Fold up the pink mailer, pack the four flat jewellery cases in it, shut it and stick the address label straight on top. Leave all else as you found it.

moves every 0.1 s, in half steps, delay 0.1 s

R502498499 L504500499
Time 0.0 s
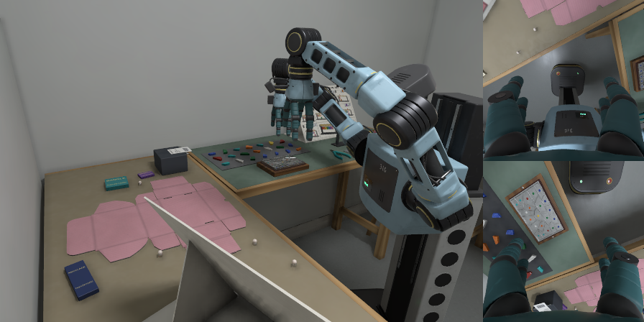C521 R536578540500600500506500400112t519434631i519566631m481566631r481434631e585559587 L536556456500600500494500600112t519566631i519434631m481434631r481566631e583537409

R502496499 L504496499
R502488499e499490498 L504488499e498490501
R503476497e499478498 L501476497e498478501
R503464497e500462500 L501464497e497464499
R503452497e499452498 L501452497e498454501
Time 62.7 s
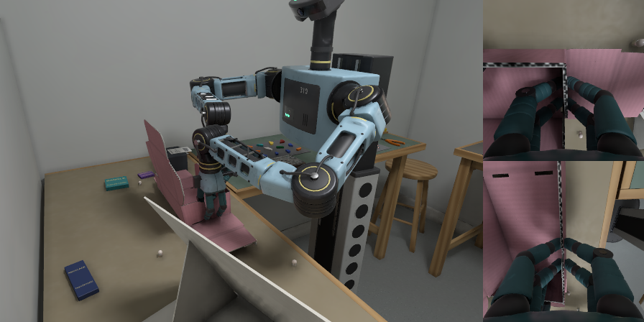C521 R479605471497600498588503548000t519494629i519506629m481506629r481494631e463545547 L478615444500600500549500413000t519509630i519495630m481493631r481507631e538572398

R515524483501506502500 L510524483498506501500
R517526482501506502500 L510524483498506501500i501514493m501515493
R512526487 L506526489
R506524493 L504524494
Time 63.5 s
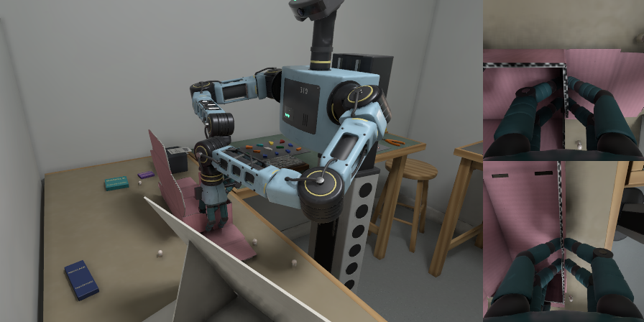C521 R481612468497600499589503545000t519494629i519506629m481506629r481494631e464549542 L479622441500600500545500411000t519509630i519495630m481493631r481507631e541574396

R503514501 L503518501
R503514501 L503518501
R503516501
hold
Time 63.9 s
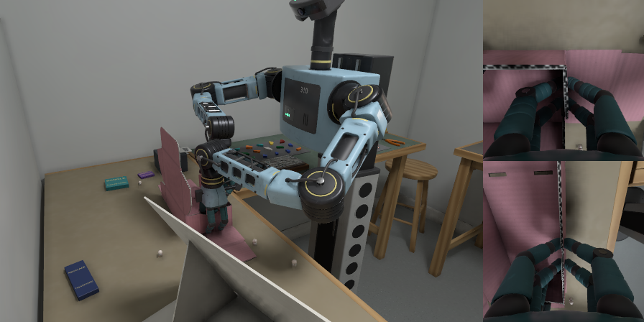C521 R481614468496600498589504545000t519494629i519506629m481506629r481494631e464550542 L479624441500600500545500411000t519509630i519496629m481493631r481507631e541574397

hold
R503512501t500518490i500473483m500473483r500530480 L502518499
Rt500506497i500490495m500490495r500511495
R503508501t500499500i500501500m500501500r500499500 L502520499
R503506501t500497500i500503500m500503500r500497500
R503504501t500497500i500504500m500504500r500497500
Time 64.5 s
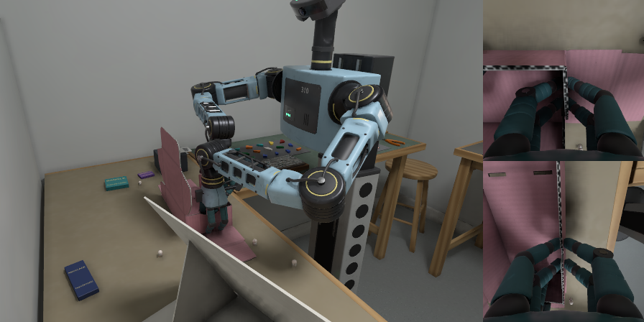C521 R482614468496600498589504545000t519492630i519507629m481507629r481492631e464550542 L479624441500600500545500411000t519509630i519496629m481493631r481507631e541575397

R503498501500498500500
R503494503i500501500m500501500
R503492501
R501492502r500501499
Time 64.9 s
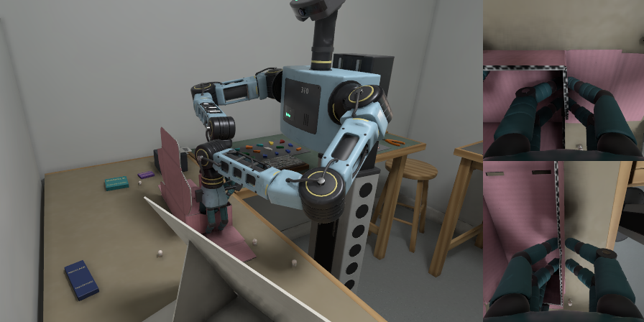C521 R482614468496600498589504546005t519488630i519510629m481510629r481489631e464551542 L479624441500600500545500411000t519509630i519496629m481493631r481507631e541575397

R500488500t500501499
R500462500t500502499r500503498
R499434503499502498500
R484424524497516488500
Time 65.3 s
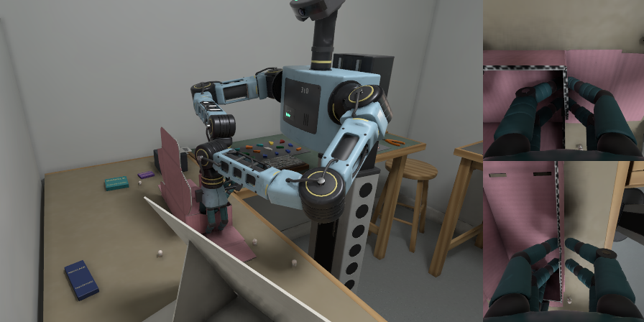C521 R482612469496600498589504546005t519488630i519510629m481510629r481488631e464549543 L479624441500600500545500411000t519509630i519496629m481494631r481507631e541575397

R465434547495534476500t500502499r500503499
R444456570491554467500t500500501i500502501m500501501r500498501
R431472586488566460500t500498501i500503501m500502501r500496501e509506630
R426482595488572455500t500497502m500503502e520506634
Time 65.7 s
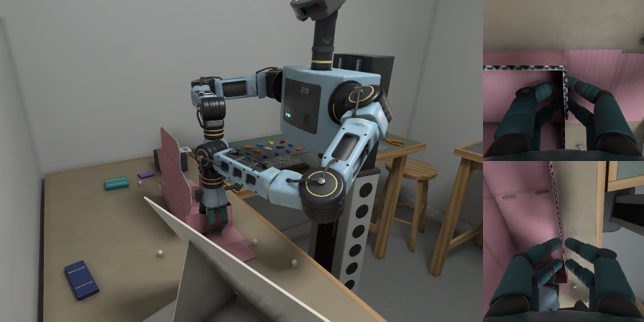C521 R478601474506600495595496531004t519490629i519510629m481510629r481490630e463546553 L479624441500600500545500411000t519509630i519496629m481493631r481507631e541575397

R422486596488572455500t500497501i500503501e530508628
R420492591488574455500m500502501e536504615
R415498584488574455500r500499500
R402510568486574456500m500501500
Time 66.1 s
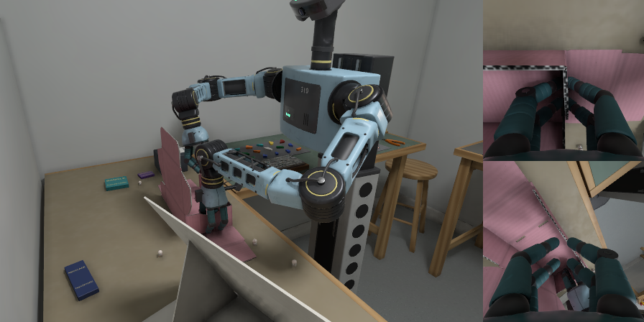C521 R466598490526595481596472492010t519487631i519513630m481513631r481487631e467548575 L479624441500600500545500411000t519509630i519496629m481494631r481507631e541574397

R387522552486574456500
R374536536487574458500
R366546526488574460500
R362552517488574460500
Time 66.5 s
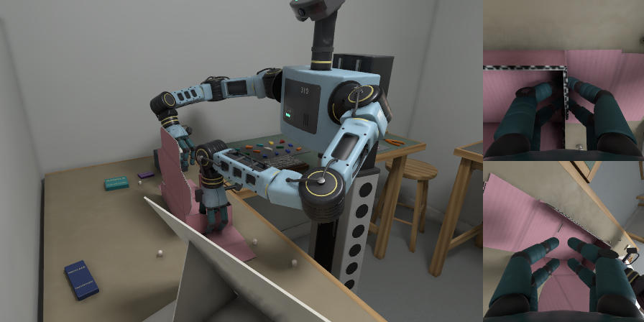C521 R448600499537584460574447458011t519486631i519514631m481514631r481486631e471550583 L479624441500600500545500411000t519509630i519496629m481494630r481507631e541575397

R364562510489570463500
R376580487491554473500
R396594467496534484500
R434576464
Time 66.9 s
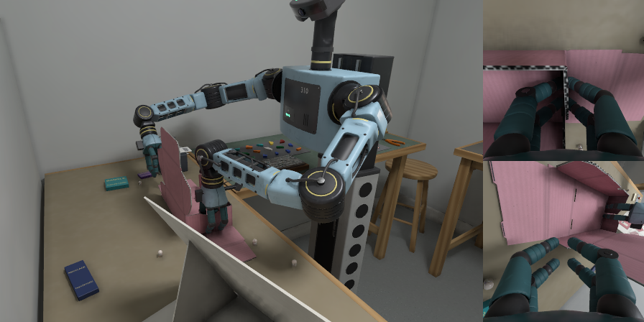C521 R425610501535572440539431439011t519486631i519514631m481514631r481486631e469557575 L479624441500600499545500411000t519509630i519496629m481494630r481507631e541575397

R470544473
R493516488
hold
hold
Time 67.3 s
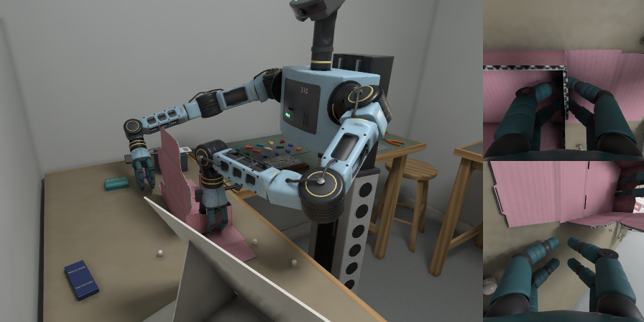C521 R417619497533570437532429438011t519486631i519514631m481514631r481486631e467561560 L479624441500600500545500411000t519509630i519496629m481494630r481507631e541575397

hold
hold
hold
R500502496
R500502494
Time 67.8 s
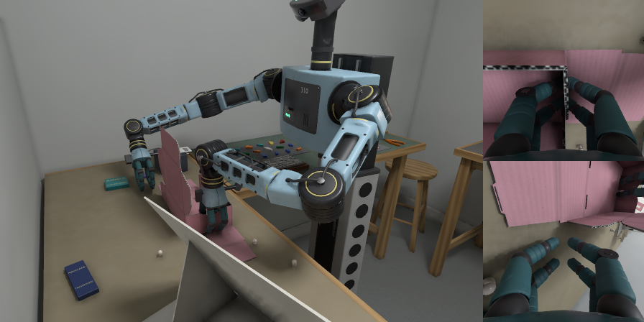C521 R417619497533571437533429437011t519486631i519514631m481514631r481486631e467561560 L479624441500600500545500411000t519509630i519496629m481494630r481507631e541575397

hold
hold
hold
R518506469e503500503
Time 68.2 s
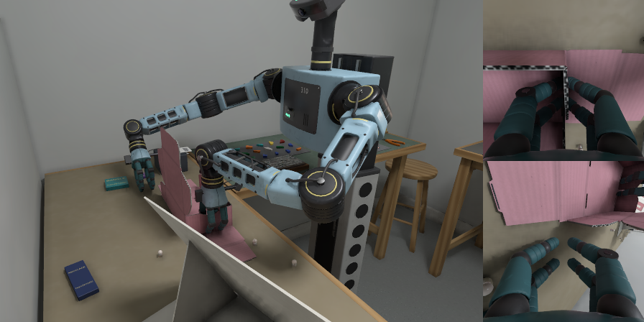C521 R417619496533571437533429437011t519486631i519514631m481514631r481486631e467561559 L479624441500600500545500411000t519509630i519496629m481494630r481507631e541575397

R537512446e506506510
R556512456500506500500e512506551
R569508489498512501500e523504594
R579502513498522501500
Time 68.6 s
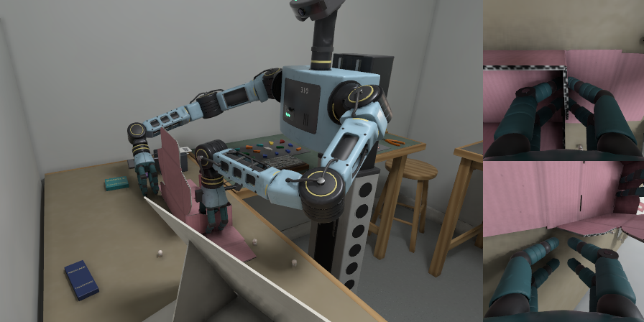C521 R423621490532571437532430436011t519486631i519514631m481514631r481486631e467562561 L479624441500600500545500411000t519509630i519496629m481494630r481507630e541575397

R587500517497526499500
R588500505499526498500
R589500492499522498500i500501501 Li500512494
R588498482499516498500
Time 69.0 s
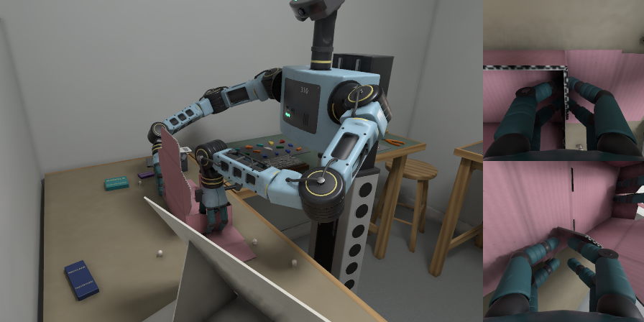C521 R436621492522571433523430433011t519486631i519513631m481514631r481486631e473561581 L479624441500600500545500411000t519509630i519496629m481494630r481507630e541575397

R583498471
R568498455
R549500439e487502479
R524500432
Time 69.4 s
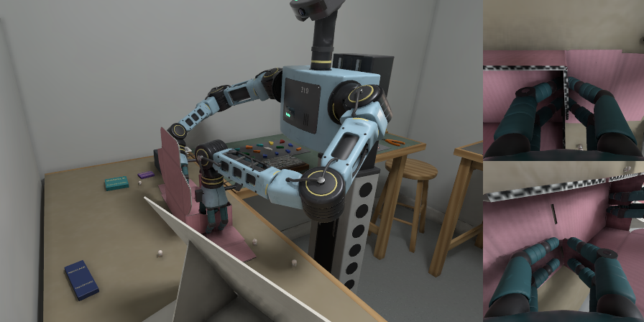C521 R449621487518571432519430432011t519486631i519514631m481513631r481486631e476560587 L479624441500600499545500411000t519509630i519496629m481494630r481507630e541575397

R506500435
R496500454m500502501
R493498483500496500500m500503501
R484496541500480500500
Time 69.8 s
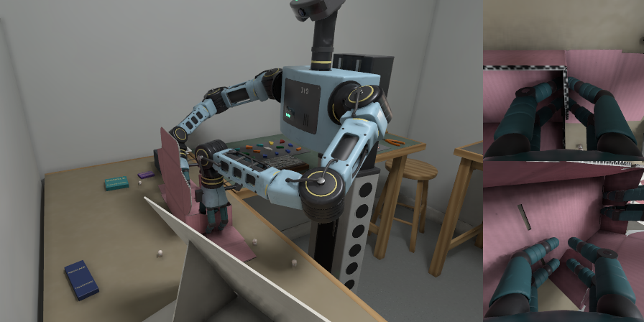C521 R451621477519571432519429432012t519486631i519514631m481512631r481486631e473561581 L479624441500600500545500411000t519509630i519496629m481494630r481507630e541575397

R474494597500464500500m500503501
R473492636500464500500
R483490651500472500500e534474568
R511490649m500499500e547464585
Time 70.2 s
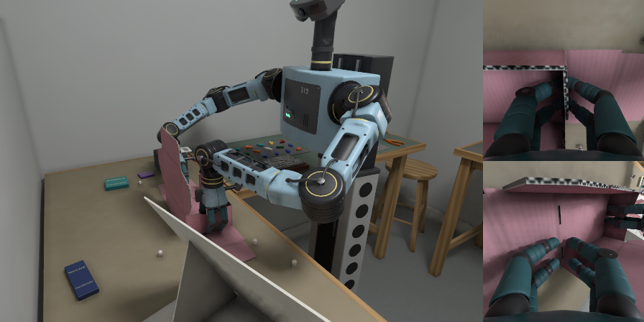C521 R447620492529571436530429436012t519486631i519514631m481515632r481486631e475561584 L479624441500600500545500411000t519509630i519496629m481494630r481507630e541575397

R539490640500492500500e561458592
R580494617e572452594
R609498588
R612508530
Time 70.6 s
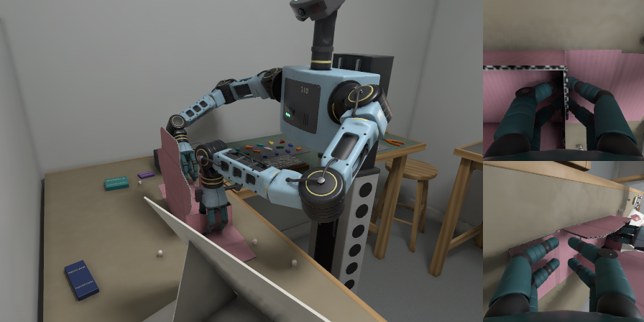C521 R454619515532571437533429437012t519486631i519514631m481514631r481486631e484554599 L479624441500600500545500411000t519509630i519496629m481494630r481507630e541575397

R590516477
R538516444
R490512433
R459504430
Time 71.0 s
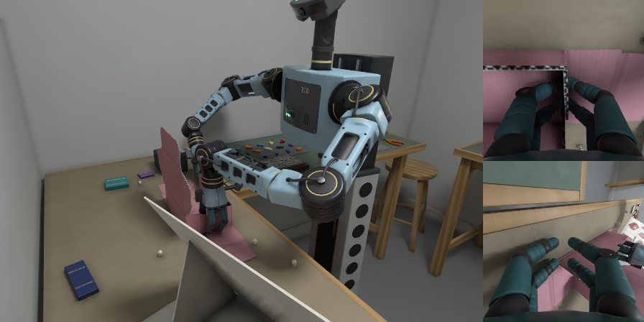C521 R467621514532571437533430437012t519486631i519514631m481514631r481486631e490551605 L479624441500600500545500411000t519509630i519496629m481494630r481507630e541575397

R451502427
R455500421m500501500
R462500416
R476498413e457520437
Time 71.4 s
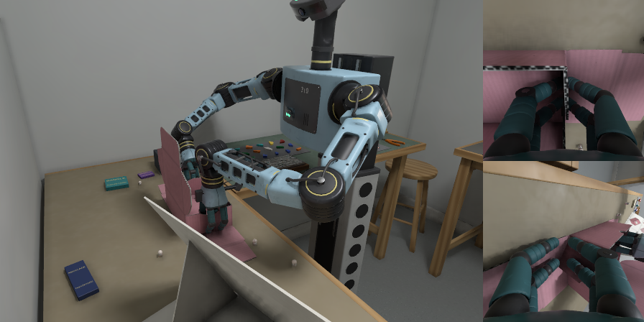C521 R459621501533571437533429438012t519486631i519514631m481513631r481486631e482557596 L479624441500600499545500411000t519509630i519496629m481494630r481507630e541575397

R491500413e463514441
R515498425m500504501
R534500439
R535500464i500507502m500501500
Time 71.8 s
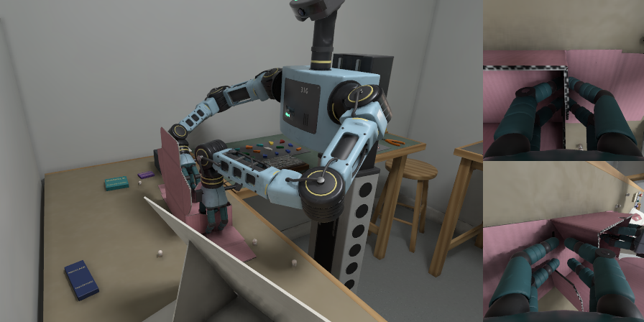C521 R458621487533571438533429438008t519486631i519510630m481514631r481486631e476560586 L479624441500600499545500411000t519509630i519496629m481494630r481507630e541575397

R519500488i500506501
R495500519i500505501m500499500
R476498547
R465498564
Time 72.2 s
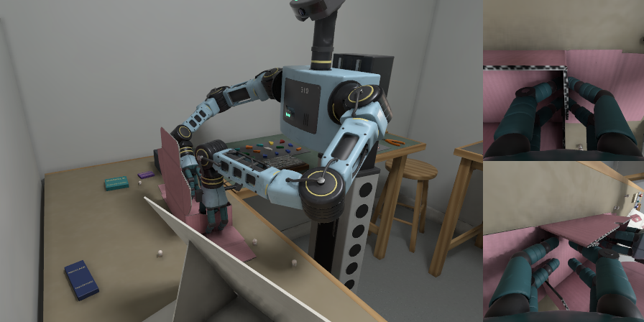C521 R461621486533571437533429437014t519486631i519516631m481515631r481486631e476561585 L479624441500600500545500411000t519509630i519496629m481494630r481507630e541575397

R462498567
R474498547
R486498525i500498500
hold
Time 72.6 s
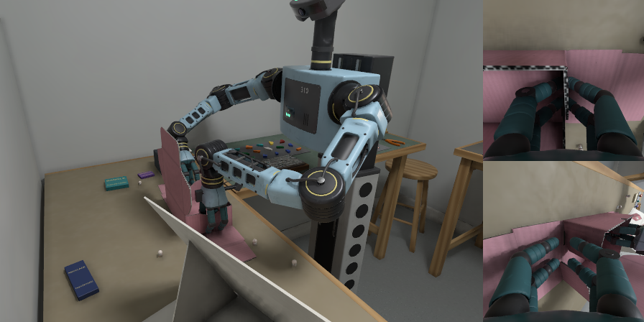C521 R455620496533571437533429438014t519486631i519517632m481514631r481486631e478559590 L479624441500600500545500411000t519509630i519496629m481494630r481507630e541575397

hold
hold
hold
R470478534509500505500t500488500i500511500m500512500r500488500
R440456570518500508500t500484500i500515500m500516500r500484500 L502518499504500500500
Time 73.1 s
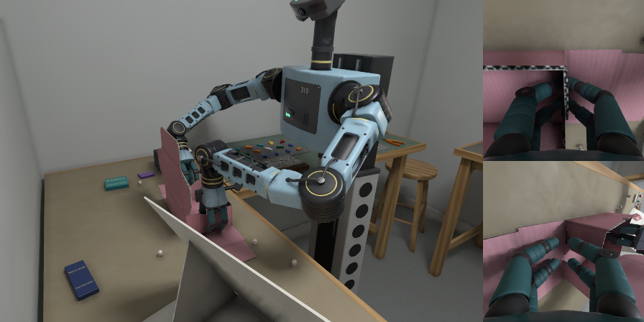C521 R455620497533571437533429437013t519486631i519515632m481514631r481485631e479559591 L479624441500600500545500411000t519509630i519496629m481494630r481507630e541575397

R413438600525500514500e503454523 L502516495521500509500
R411440605527500513500e500456517 L501512491540498518500
R425468591522500511500e500470511 L501510487556498527500
R445504567e498490501 L500508485562498531500
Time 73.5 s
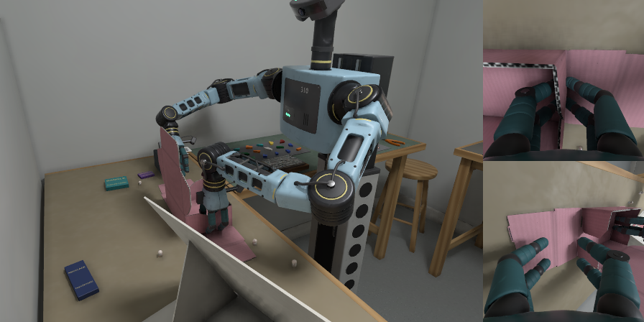C521 R442611512527580447538440429042t519470631i519529632m481529631r481471631e479553594 L479624441494599512545514412000t519509629i519495629m481493631r481507630e545575394

R467538541e498508494 L500504483565498532500
R485552517497500499500e496516491 L497502482560498532500
R504538490485500491500 L498500486544498523500
R518514469472500485500 L499498492520498511500
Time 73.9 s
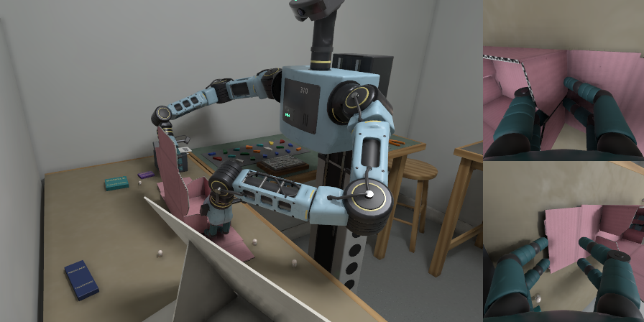C521 R436617519527582449538442428043t519470631i519530632m481530631r481470631e479553594 L479624439477586545540551424000t519507629i519493631m481492632r481506630e561577388

R527492459462500481500 L499498503484500493500t500493498i500517492m500517491r500486494
R525482460460502482500 L497496510453500476500
R517484472471502486500 L496496512432500465500
L494498513424500462500
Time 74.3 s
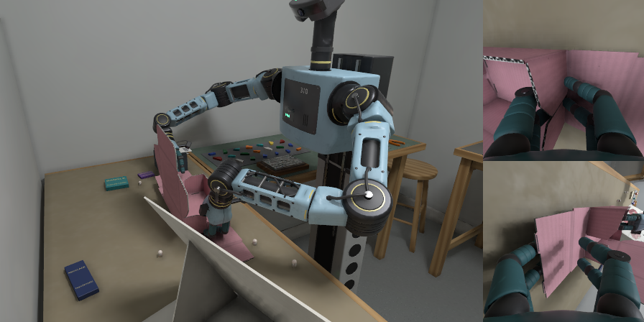C521 R439616513534569436532427439044t519470631i519530632m481530631r481470631e479556593 L478624439479589541541546421000t519507630i519493631m481492632r481506630e561576388

L494504511420500461500
L494510511419500459500
L494520513419500459500t500491496i500514493r500485492e371472597
L494526513423500460500e380458603
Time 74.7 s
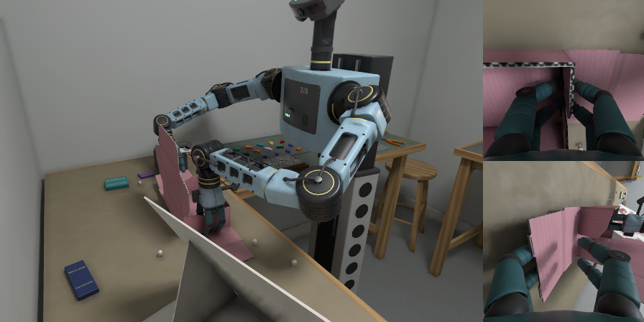C521 R440615511536563431529422444044t519470631i519530632m481530631r481470631e479557593 L478624440504600494546493412000t519509630i519495630m481494630r481507631e540574397

L498524505447502461500i500511494m500512494e409452580
L501520497479502463500i500511494m500512494e442462554
L503516492e473480524
R502496495 L505514491
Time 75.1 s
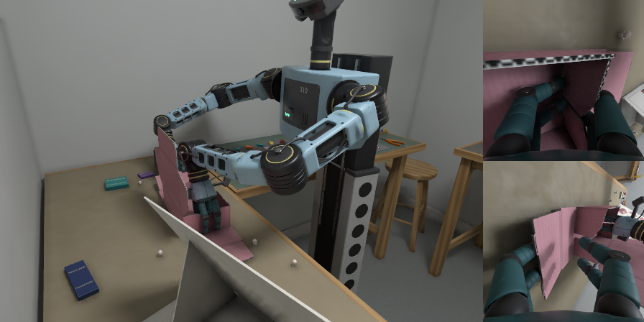C521 R440615512536563431529422444044t519470631i519530632m481530631r481469631e479557593 L477625442524591467539460417000t519511631i519497628m481498627r481511632e523567411

Rr500501500
L507514491502498495500
hold
hold
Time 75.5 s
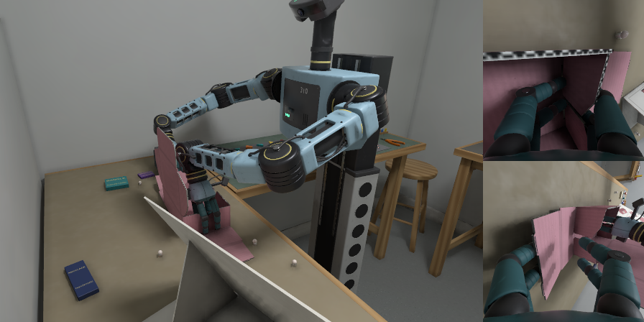C521 R440615511536563431529422444044t519470631i519530632m481530631r481470631e479557593 L477625442526591468539460417000t519511631i519497628m481498626r481511632e522565412

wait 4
R503498497
hold
hold
R501498497r500502500
hold
hold
R499466487490500496500
R499432477480500489500
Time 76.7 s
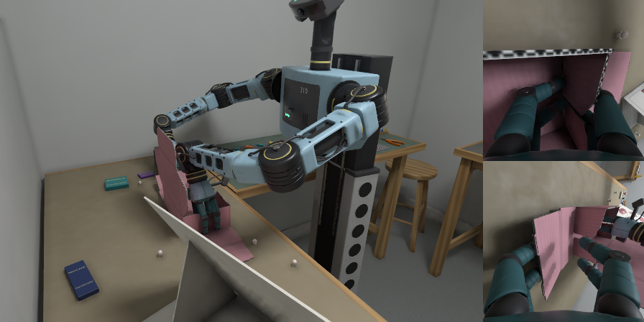C521 R440615511536563431529422444044t519470631i519530632m481530631r481470631e479557593 L477625442526591468539460417000t519511631i519497628m481498626r481511632e522565412

R505408464470500484500
R514404455465500482500 L506514493
R525412445459500480500e499504496
R534420435454500478500
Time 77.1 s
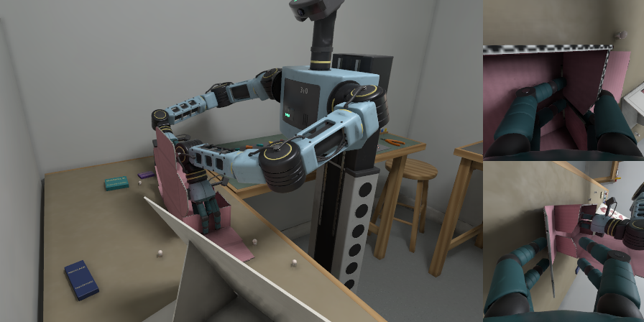C521 R441602507540550423523414455044t519469631i519530632m481530631r481470631e479557593 L477624441526591468539460417000t519511631i519497628m481498627r481510632e522565411

R540436423451498475500
R544450416451500475500e504558473
R542470416453500476500e511576463
R537486427459500480500e518584460
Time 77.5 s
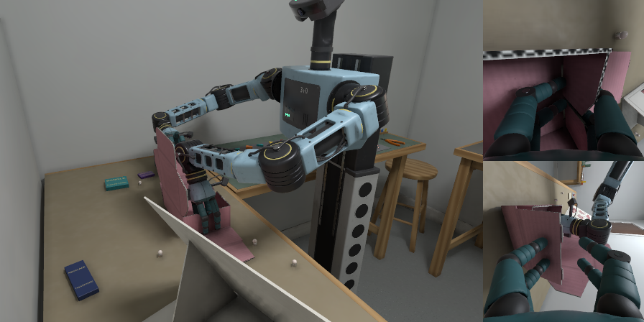C521 R447590495545523414511403480044t519470631i519530632m481530631r481470631e479561591 L477625442526591468539460417000t519511631i519497628m481498626r481511632e522565412

R525500451472500485500r500501499e517566467
R515508472e513544478
Rr500499500
hold
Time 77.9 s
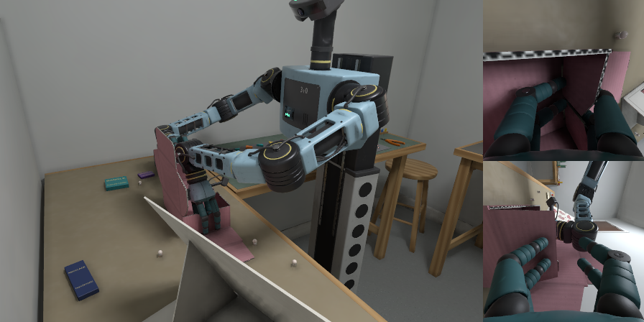C521 R452588486546503411501400498044t519470631i519530632m481530631r481471631e481572585 L477625442526591468539459417000t519511631i519497628m481498626r481511632e522565412

hold
hold
R496526501506500504500e503512492
R490550508512498508500t500498501e507522484
R489558509516498508500e507522484
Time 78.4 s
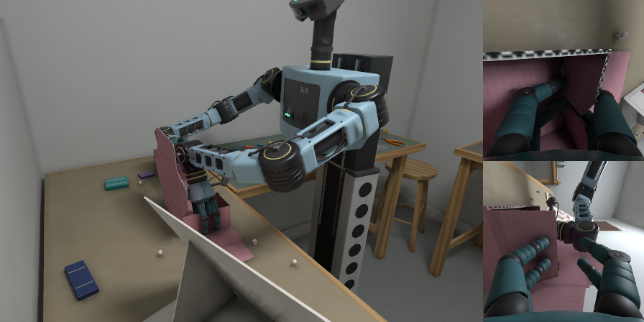C521 R452589485546503411501400498042t519471631i519530632m481530631r481471631e482573584 L477625442527591468539459417000t519511631i519497628m481498626r481511632e522565412

R492548507519500510500r500499501e503512492
R498530501528500515500r500499500
R501520497539500521500t500497500 L506514493503500497500
R504512494549500525500t500496500 L505512491511498500500e507498486
